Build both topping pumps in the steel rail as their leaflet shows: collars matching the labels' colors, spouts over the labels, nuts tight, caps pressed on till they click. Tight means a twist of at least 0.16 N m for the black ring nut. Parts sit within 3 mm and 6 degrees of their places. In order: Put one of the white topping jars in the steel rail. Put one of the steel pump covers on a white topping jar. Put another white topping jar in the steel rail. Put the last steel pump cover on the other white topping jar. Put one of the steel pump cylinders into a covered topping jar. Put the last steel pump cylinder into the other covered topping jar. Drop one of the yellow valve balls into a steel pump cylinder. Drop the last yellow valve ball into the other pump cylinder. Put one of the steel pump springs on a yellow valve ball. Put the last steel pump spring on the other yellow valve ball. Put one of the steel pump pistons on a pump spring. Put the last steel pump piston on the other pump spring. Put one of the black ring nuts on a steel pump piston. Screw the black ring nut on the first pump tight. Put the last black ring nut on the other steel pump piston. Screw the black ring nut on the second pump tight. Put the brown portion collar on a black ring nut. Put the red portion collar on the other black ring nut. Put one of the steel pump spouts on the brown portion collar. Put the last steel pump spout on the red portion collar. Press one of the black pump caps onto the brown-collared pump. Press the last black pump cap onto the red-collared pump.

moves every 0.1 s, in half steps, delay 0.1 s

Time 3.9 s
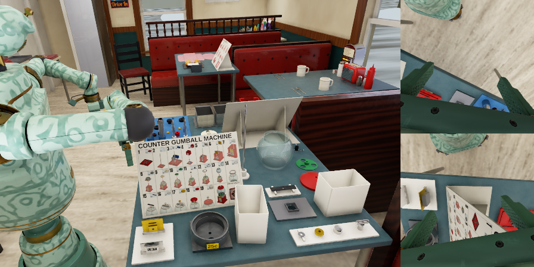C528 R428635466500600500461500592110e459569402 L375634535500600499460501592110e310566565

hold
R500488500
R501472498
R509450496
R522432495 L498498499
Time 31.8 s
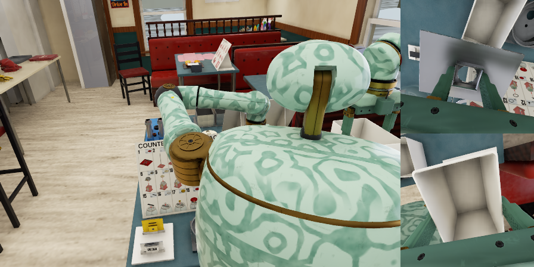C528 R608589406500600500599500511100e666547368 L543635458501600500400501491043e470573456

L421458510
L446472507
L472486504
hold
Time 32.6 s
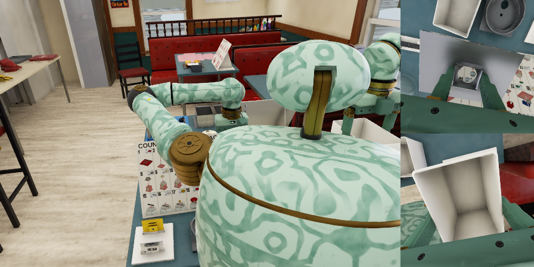C528 R608589406500600500599500511100e666547368 L525626461500600500400500491043e454570447

B491506500
L498496496 B485509500
B480512500
B476516500
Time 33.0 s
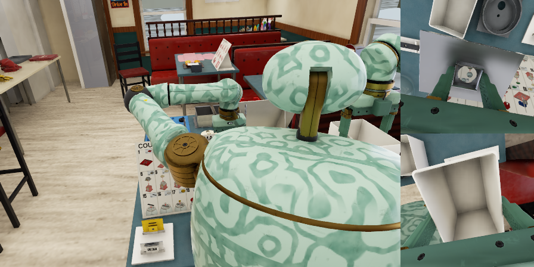C528 R605589404500600500599500512100e663547365 L522626459500600499400500491043e450570445

B472519501
B467521501
B463524500
B460526500
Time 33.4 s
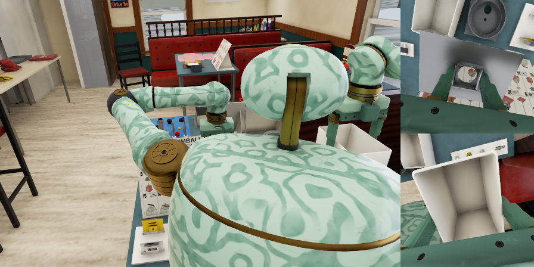C528 R595589398500600500599500512100e651547358 L512626453500600499400500491043e439570437

B457527500
R498498499 B454529501
B453530501
B451532501
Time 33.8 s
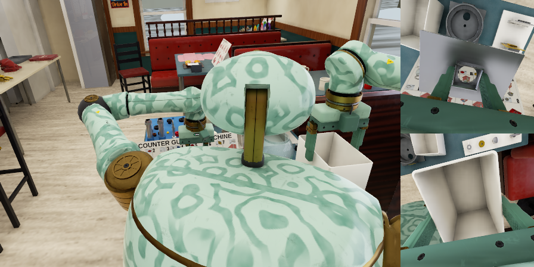C528 R575589385500600500599500512100e634547346 L493626439500600500400500491043e421570425

B450532500
L500498500 B449533500
B450532501
B450532501
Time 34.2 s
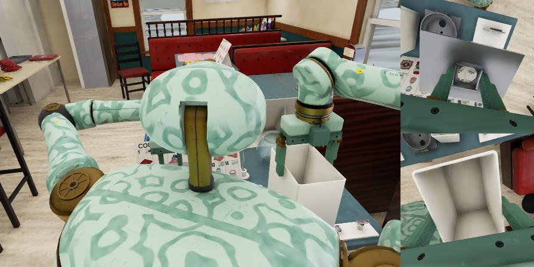C528 R554589371500600500599500512100e613547333 L472626426500600500400500491043e401570412

B451532501
B453531500
B455529500
B458527501
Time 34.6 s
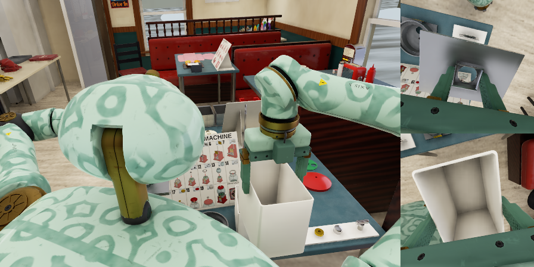C528 R534589358500600500599500512100e593547319 L451626412500600500400500491043e380570398

B462525501
B465523500
B468520500
B473517500
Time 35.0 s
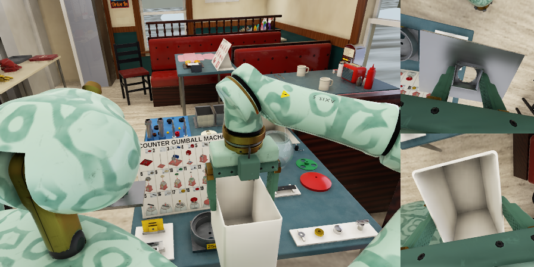C528 R518589347500600500599500512100e577547309 L435626401500600500400500490043e364570387

B477515500
B482512500
B487508501
B492505500
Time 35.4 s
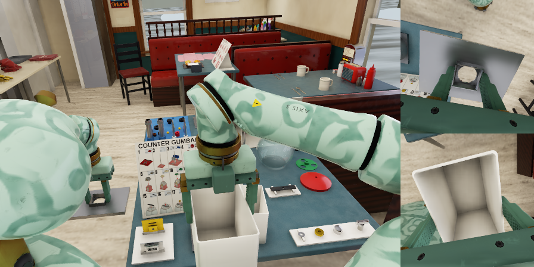C528 R508588340500600500599500512100e567547302 L425626394500600500400500490043e354570380

hold
B501505500
B503511501
B505519500
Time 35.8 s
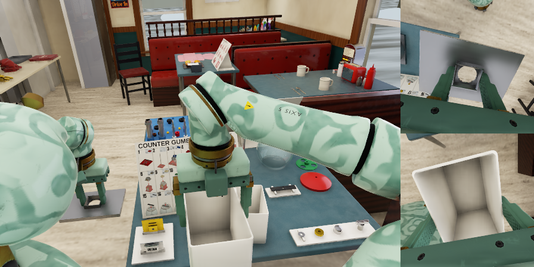C528 R506589339500600500599500512100e565547301 L423626393500600500400500490043e352570379

B507526500
B508533500
B510539500
R498498499500502500500 B512546500
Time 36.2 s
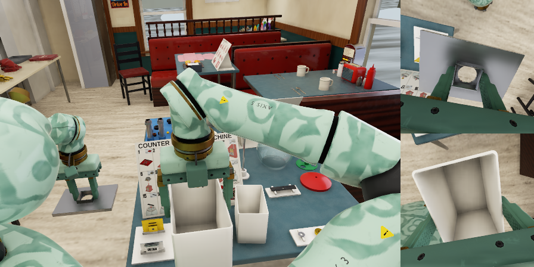C528 R499589345500600500599500512100e556547308 L416626399500600500400500490043e343570386

B513552500
B513557500
B515561500
B516565500
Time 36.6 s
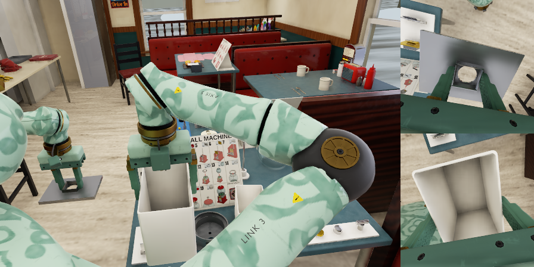C528 R480589359500600500599500512100e539547321 L397626413500600500400500490043e326570399

B516568500
B517570500
B518571500
B518572500
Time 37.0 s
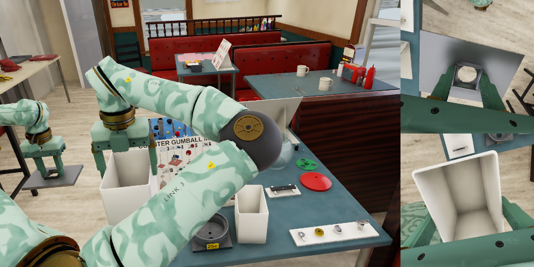C528 R457589376500600500599500512100e516547338 L374626430500600500400500490043e303570416

B517571500
B517569500
B516568500
B516566500
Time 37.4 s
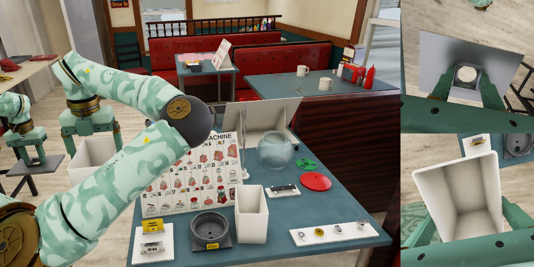C528 R433589394500600500599500512100e492547356 L350626448500600500400500490043e279570434

B515561500
B514558500
B512552500
B511546500
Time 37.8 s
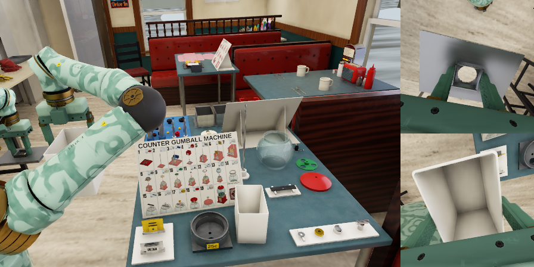C528 R411589411500600500599500512100e470547372 L328626465500600499400500490043e257570450

B510540500
B508533500
B507527500
B505520500
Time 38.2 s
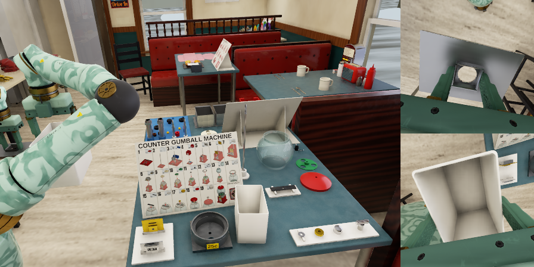C528 R398589420500600500599500512100e456547383 L315626474500600499400500490043e243570460

B503512500
hold
B501501500
hold
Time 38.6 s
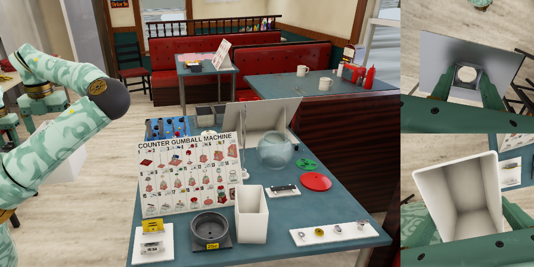C528 R392589425500600500599500511100e451547386 L309626479500600499400500490043e238570464

B502500500
B504501500
B505501500
B505501500
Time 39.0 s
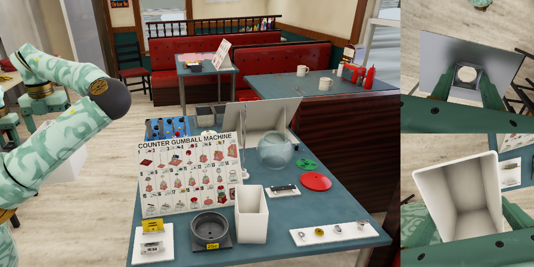C528 R392589425500600500599500512100e451547387 L309626479500600500400500490043e238570465

B506501500
R499496497 B508501500
B509502500
B510502500
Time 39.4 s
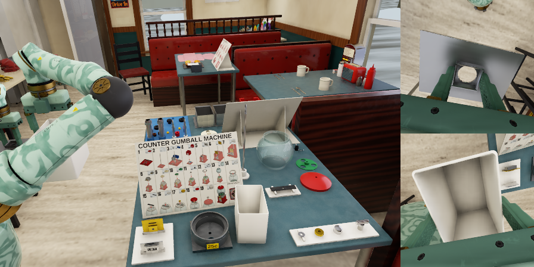C528 R393589427500600500599500511100e452547390 L310626481500600500400500490043e239570468

B510502500
B511503500
B512503500
B514503500
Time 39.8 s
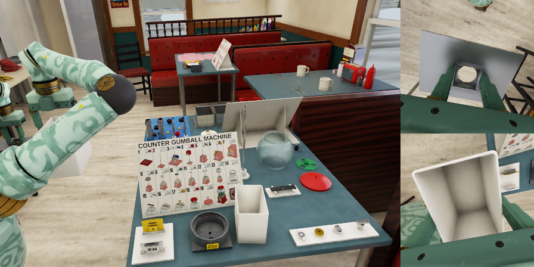C528 R394589432500600500599500511100e453547394 L311626486500600500400500490043e240570472

B515503501
B515503500
B516503500
B517504500
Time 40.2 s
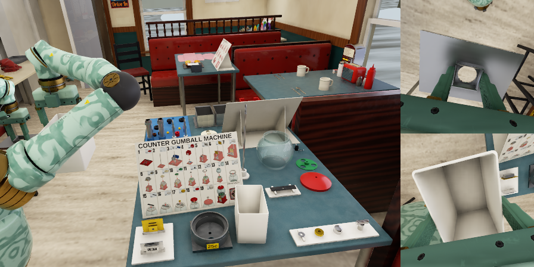C528 R395589438500600500599500512100e454547400 L312626492500600500400500490043e241570478

B518504500
B519504500
B519504500
B520505500
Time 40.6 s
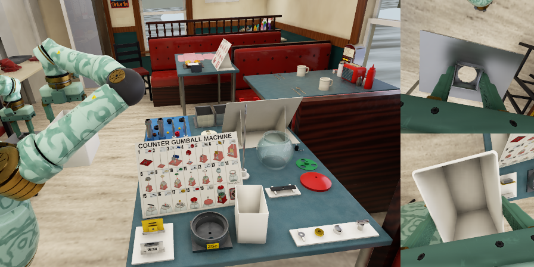C528 R396589445500600500599500512100e455547407 L313626499500600500400500490043e242570485

B521505500
B522505500
B522505500
B523505500
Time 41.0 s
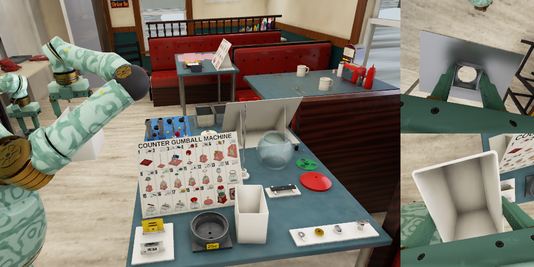C528 R398589455500600500599500512100e457547416 L315626509500600500400500490043e244570494

B524505500
B525505500
B525505501
B526506501
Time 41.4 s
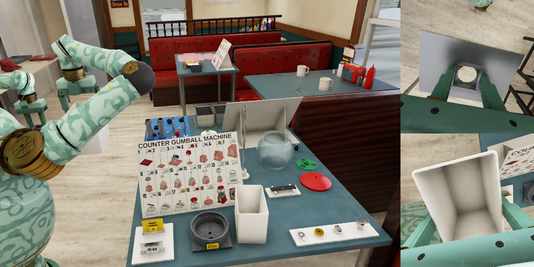C528 R399589463500600500599500512100e459547426 L317626517500600500400500490043e246570504

B526506500
B527506500
B527506500
B528506500
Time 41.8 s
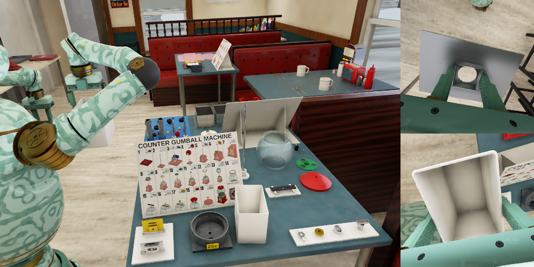C528 R402588476500600500599500512100e461547437 L319626530500600500400500490043e247570515

B528506500
B529506500
B529506500
B530506500
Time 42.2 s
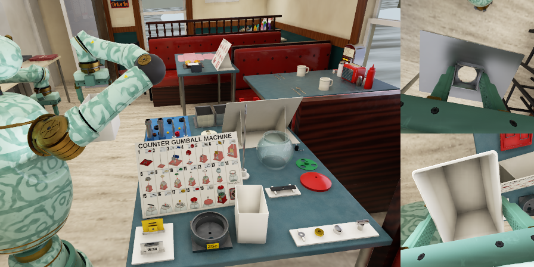C528 R404589487500600500599500512100e463547449 L321626541500600500400500490043e250570527

B530507500
B530507500
B530507500
B531506500
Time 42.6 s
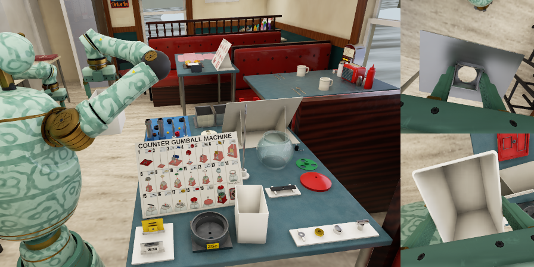C528 R406589499500600500599500512100e466547462 L323626552500600500400500490043e252570539

B531506500
B531507500
B531507500
B531507500
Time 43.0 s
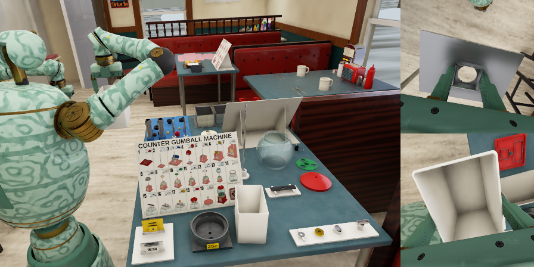C528 R409589511500600500599500512100e468547475 L326626565500600500400500490043e255570552

B531507501
B531507500
B531507500
B531507500
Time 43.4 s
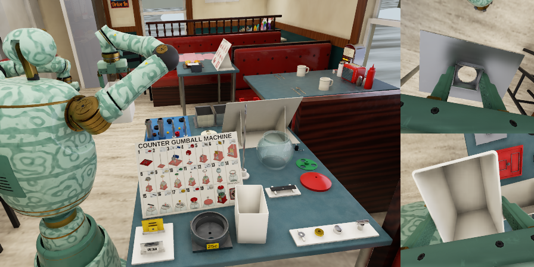C528 R411589526500600500599500512100e470547488 L328626580500600500400500490043e257570565

B531507500
B531507500
B531506500
B531506500
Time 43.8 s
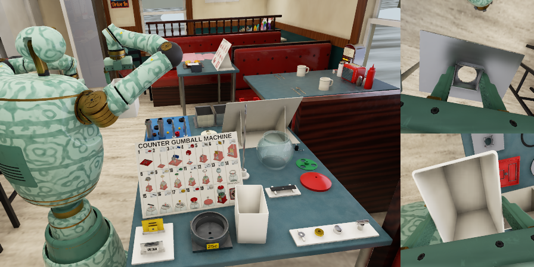C528 R413589537500600500599500512100e473547501 L330626591500600500400500490043e259570578

B531507500
B530507500
B530506501
B529506501
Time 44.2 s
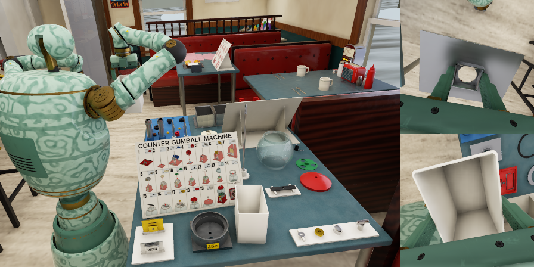C528 R416589552500600500599500512100e475547514 L333626606500600500400500490043e262570591

B529507500
B529506500
B529506500
B528506500
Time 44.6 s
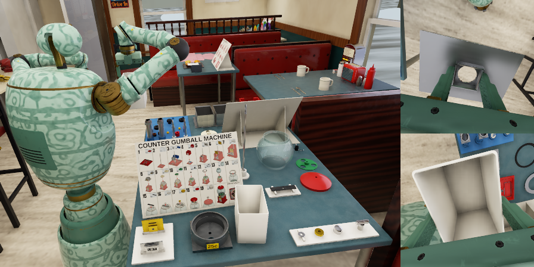C528 R418588564500600500599500512100e478547526 L335626618500600500401500490043e264570604

B527506500
B527506500
B527506500
B526506500
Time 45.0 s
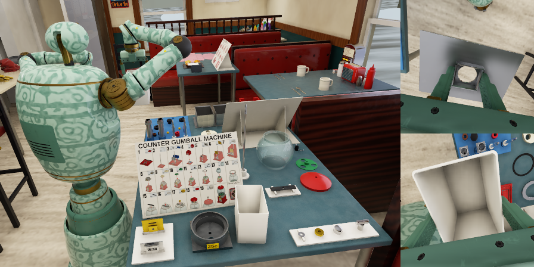C528 R420589575500600500599500512100e480547538 L337626628500600500401500490043e266570615

B525506500
B525505500
B525505500
B523505500
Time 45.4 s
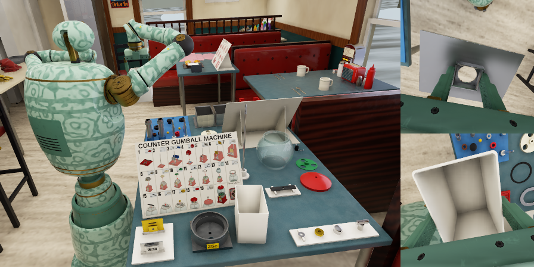C528 R422588587500600500599500512100e482547549 L339626640500600500401500490043e268570626

B522505500
B522505500
B522505500
B521504500
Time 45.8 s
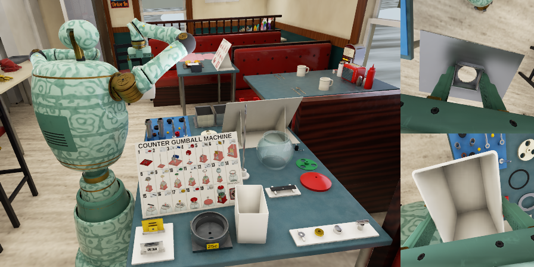C528 R424588596500600500599500512100e483547558 L341626650500600500401500490043e270570635

B520504500
B519504500
B518504500
B517504501
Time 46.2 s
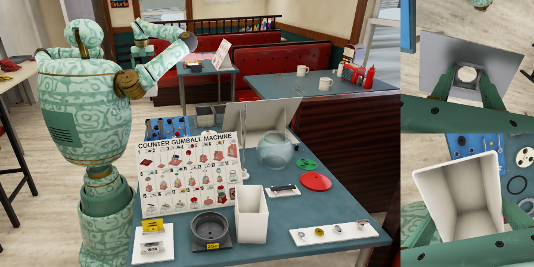C528 R426589605500600500599500512100e485547567 L343626659500600500401500490043e271570644

B516504501
B515503500
B515503500
B514503500
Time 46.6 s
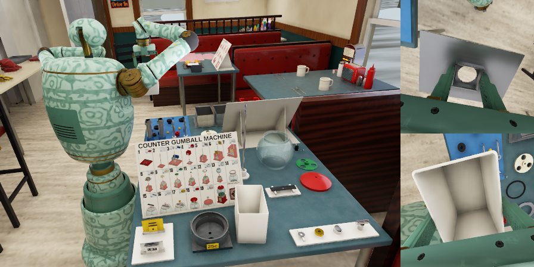C528 R427589612500600500599500512100e486547574 L344626665500600500401500490043e273570651

B513503500
B512503500
B511502500
B510502500
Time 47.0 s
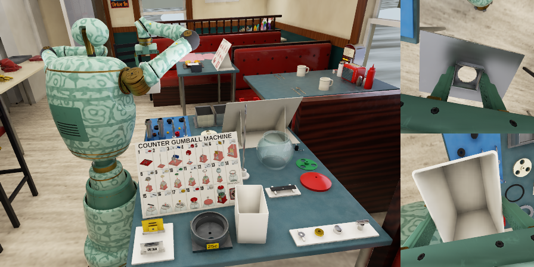C528 R428589617500600500599500512100e487547579 L345626671500600499401500490043e274570656

B509502500
B508502500
B507501500
B506501500
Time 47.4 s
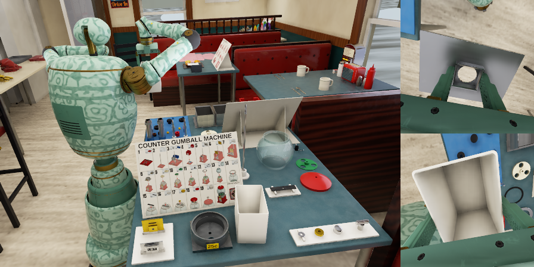C528 R429589621500600500599500512100e488547583 L346626675500600500401500490043e274570660

B504501500
B504501500
hold
B502501500
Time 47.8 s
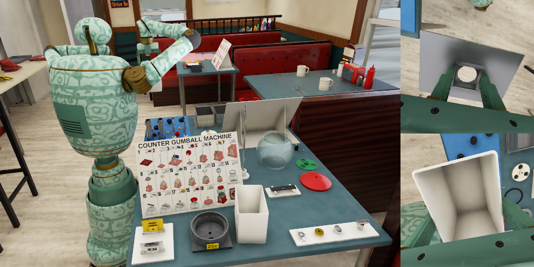C528 R429589623500600500599500512100e489547585 L346626677500600500401500490043e275570662

hold
hold
hold
hold
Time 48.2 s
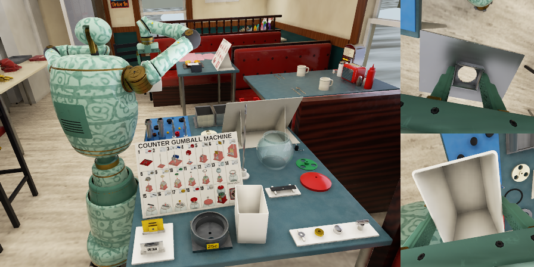C528 R429589624500600500599500512100e488547586 L346626678500600500401500490043e275570663

R515512510
R533528523
R554546538
R568558549
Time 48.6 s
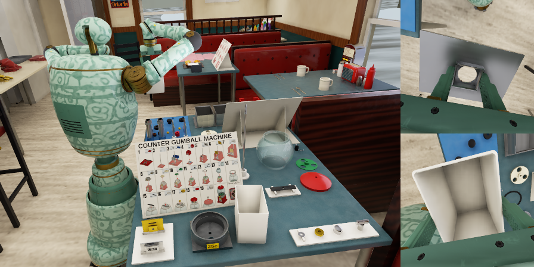C528 R432592626500600500599500512100e490549585 L346626677500600500401500490043e275570663

R578566556
R582570561
R584572562
R584572562502500501500
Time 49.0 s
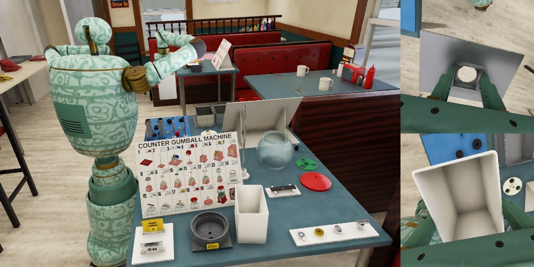C528 R450608639500600499599500512100e495557584 L346626677500600500401500490043e275570663

R584572562
R584572562
R584572562
R582572561
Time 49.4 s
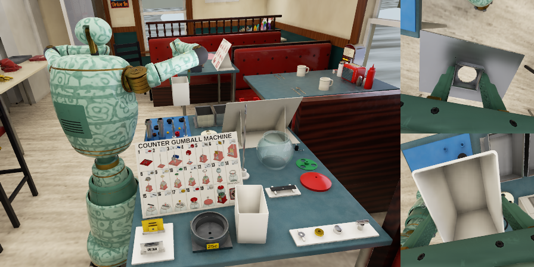C528 R468624652499600499599501512100e497566585 L346626677500600500401500490043e275570663

R577566558
R570560553
R555544541
R535530527
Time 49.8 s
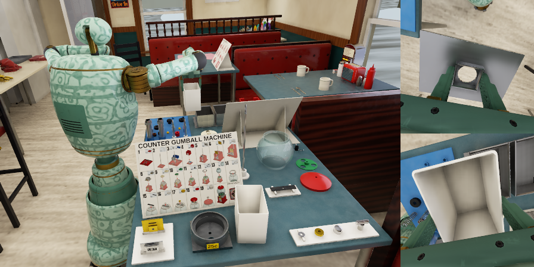C528 R484638663500600499599501512100e495574592 L346626678500600500401500490043e275570663

R518512513
hold
hold
hold
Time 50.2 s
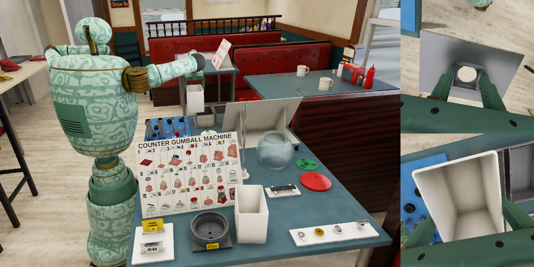C528 R487641666500600499599500512100e494576595 L346626678500600500401500490043e275570663

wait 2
R517498499
R538498500502502501500
R555500499
R558500498
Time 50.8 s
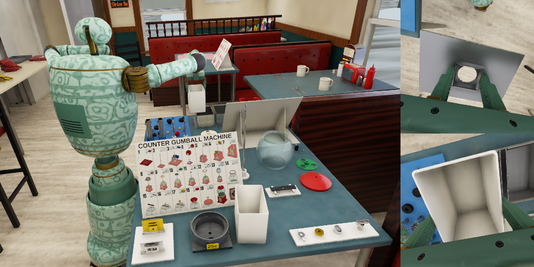C528 R489641666500600499599500512100e494577594 L346626678500600500401500490043e275570663

R543506499
R528510501
R513508498
R504500498501500498500
